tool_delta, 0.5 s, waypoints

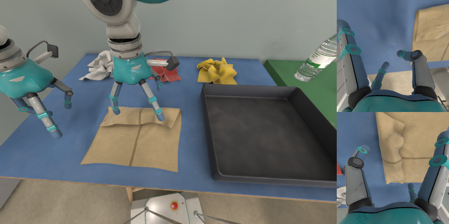R -77 249 243, 0 100 -1, -77 0 -64, 119, tips 0 -66 124, 96 0 109, 0 66 124, -96 0 109. L -282 250 207, 0 100 0, 84 0 54, 28, tips 0 21 123, 95 0 110, 0 -21 123, -96 0 108. Base. Head -9 52. Camera 343, 0 79 62, 100 0 0

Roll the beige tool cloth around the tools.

R528503499500500518467t500514500i500500499m500479500r499500500 L476503501500500516504t500502500i502500498m500497500r500500500 B500500500
